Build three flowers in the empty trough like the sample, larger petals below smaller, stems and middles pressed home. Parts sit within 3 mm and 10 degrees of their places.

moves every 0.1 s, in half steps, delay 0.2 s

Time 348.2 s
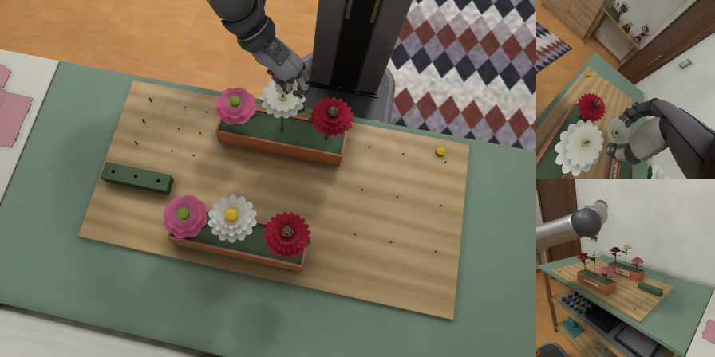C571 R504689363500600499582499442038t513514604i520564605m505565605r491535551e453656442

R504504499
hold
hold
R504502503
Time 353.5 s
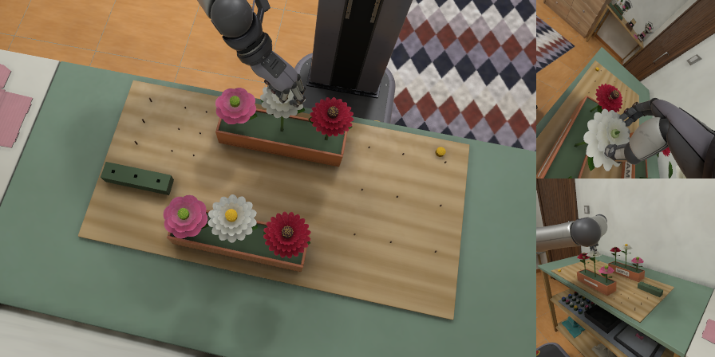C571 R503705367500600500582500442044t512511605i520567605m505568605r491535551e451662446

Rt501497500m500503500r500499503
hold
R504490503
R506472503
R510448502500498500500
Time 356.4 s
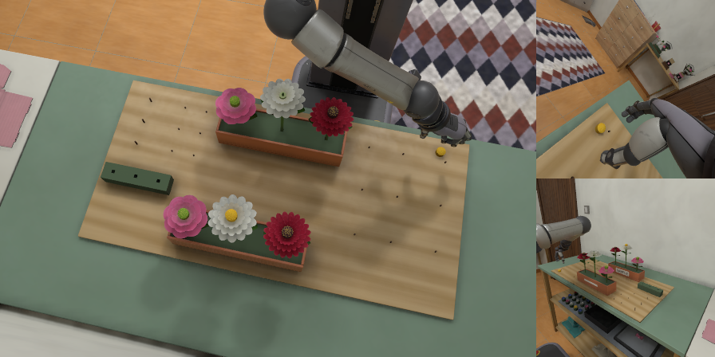C571 R593743358499600500599501488059t513503605i520575605m505575605r491533555e510668386

R512522502
R506512501
hold
hold
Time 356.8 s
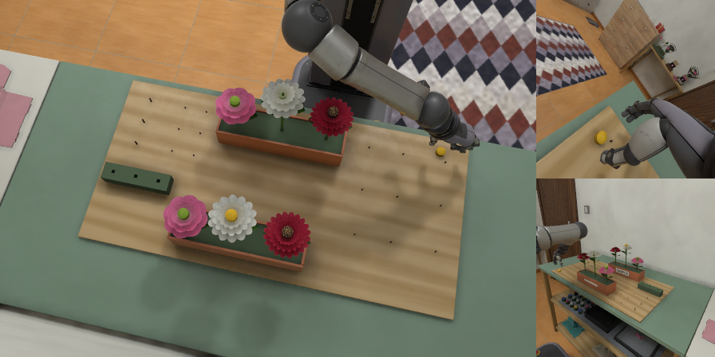C571 R599750357500600500600500491059t513503605i520575605m505575605r491533555e516674385

R502502502
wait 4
R501502504
hold
hold
hold
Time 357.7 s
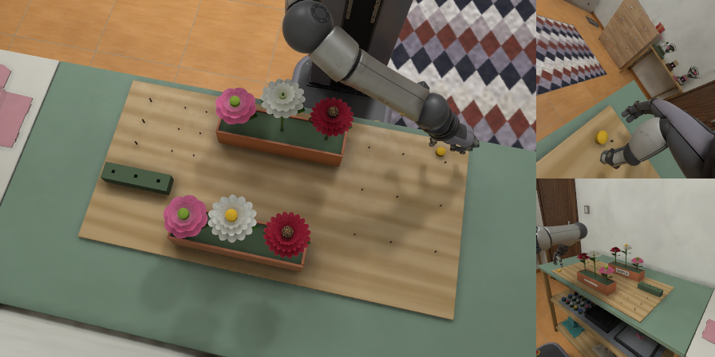C571 R599751357500600500600500491059t513503605i520575605m505575605r491533555e517675385

R501514504t500503500i500495500m500496500
R499526506t500511500i500489500m500489500
R499542506i500495500
R501548504t500503500i500495500m500495500
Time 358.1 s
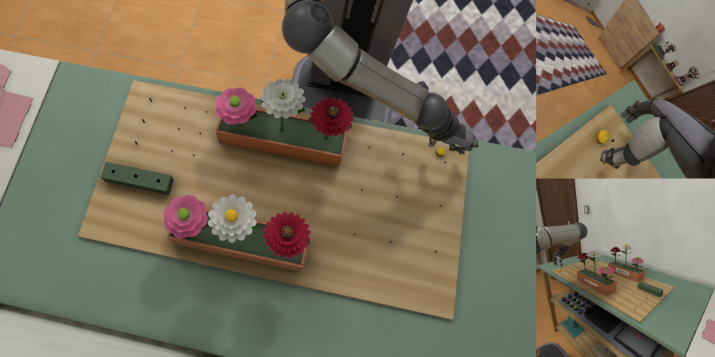C571 R598752357500600500600500491055t513505605i520572605m505573605r491533555e516675385

R503546505t500503500i500497500m500498500
R502536502
R501522504t500502500
R502512502t500502500i500498500m500498500
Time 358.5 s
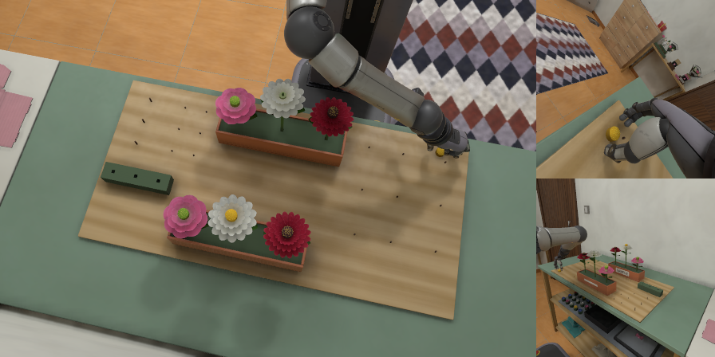C571 R598758358500600500600500491041t513512605i520566605m505565605r491533555e517679385

Rt500501500i500499500m500499500
Ri500501500m500501500
Ri500501500m500501500
hold
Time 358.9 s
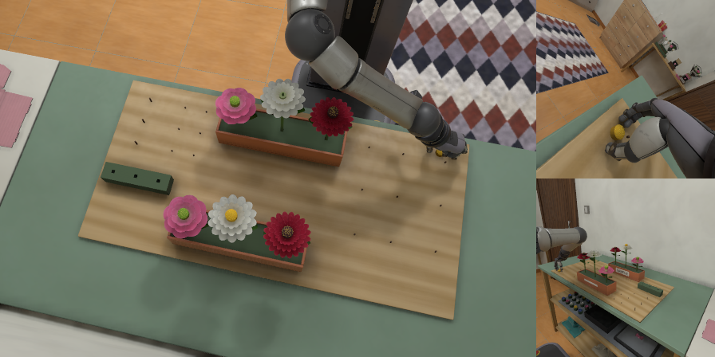C571 R598761358500600500600500491037t513514605i520564605m505564605r491533555e518681385

hold
Rt500506500i500495500m500495500
hold
Rt500506500i500495500m500495500
Rt500505500i500495500m500495500
Rt500505500i500495500m500495500
Rt500505500i500495500m500495500
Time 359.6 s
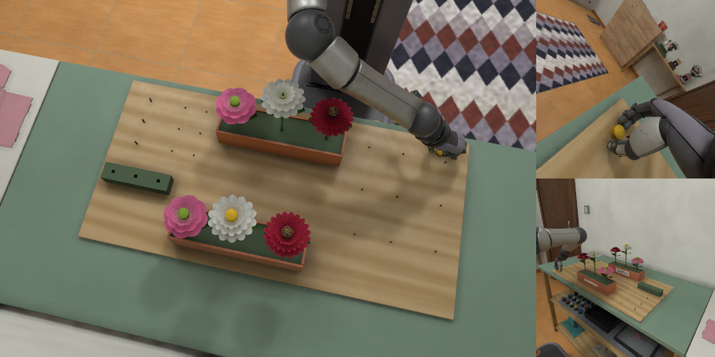C571 R598761358500600500600500491027t513520605i520560605m505560605r491533555e518681385

Rt500506500i500495500m500495500
Rt499501500i500495500m500497500
Rt500504498i500499499m500499499
Rt500509497i499498499m500497498r500501498
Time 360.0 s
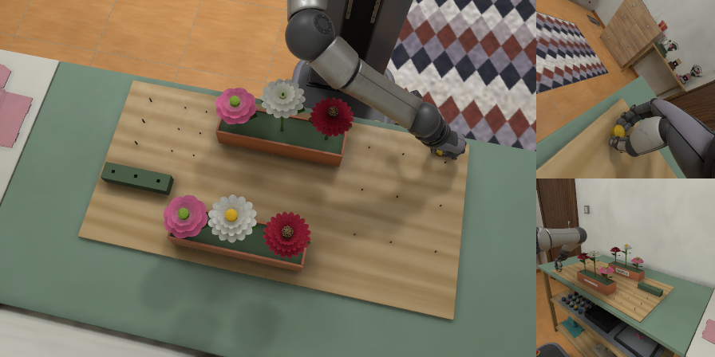C571 R598761358500600500600500491017t513524605i520554606m505554606r491533555e518681385

Rt501510497r500500497
R504500503i499497499
R504494503m500496499r500500498
R504486503i500496499r500500498
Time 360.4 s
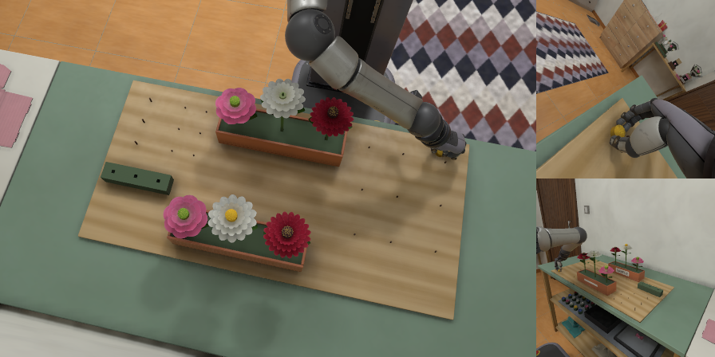C571 R598761358500600500600500491016t513525604i520554605m505554605r491534553e518681385

R502472502r500500498
R502460502
R497448504t501507498r500501498e467478502
R493438505e461476503
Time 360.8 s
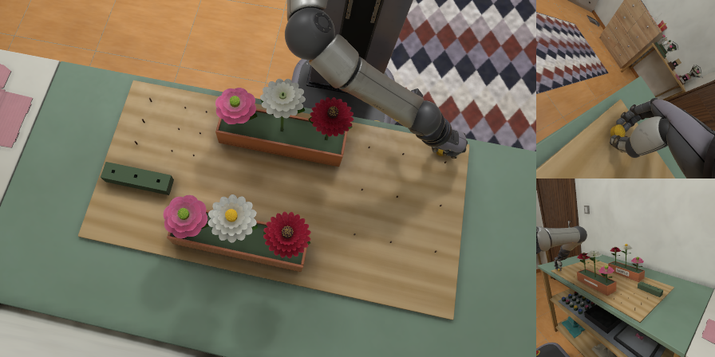C571 R598759358500600500600500491016t513526604i520554605m505555605r491534551e518679385

R483428505
R473418505
R458412508
R444406508r500501499
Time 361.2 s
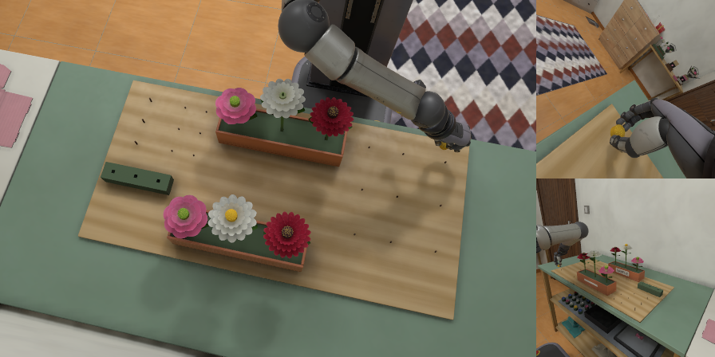C571 R596749358500600499600500491016t513526604i520554605m505554605r491535549e514673385

R427406509
R415408510e391472540
R402414510
R396420511
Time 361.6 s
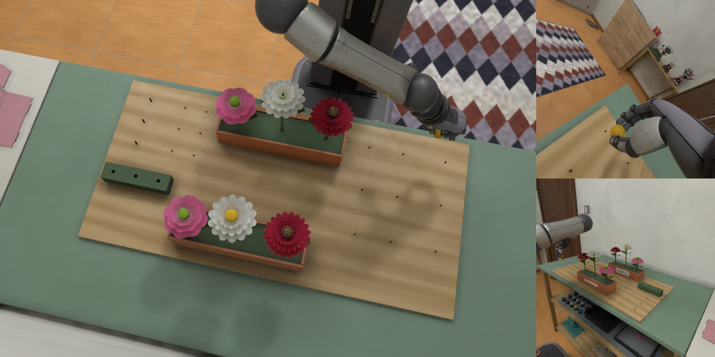C571 R587733359500600499600500491016t513526604i520554605m505554605r491536548e503662388

R392428512
R388434513
R386438513
R384442513e407516574
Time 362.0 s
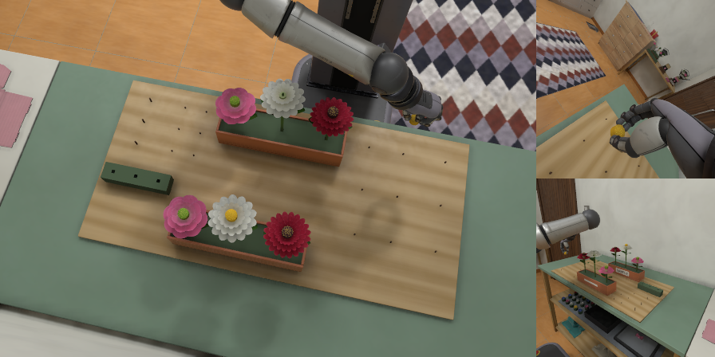C571 R569719360500600499600500491016t513526604i520554605m505554605r491536548e486657397

R384444513
R382446512
R382446512
R382444512
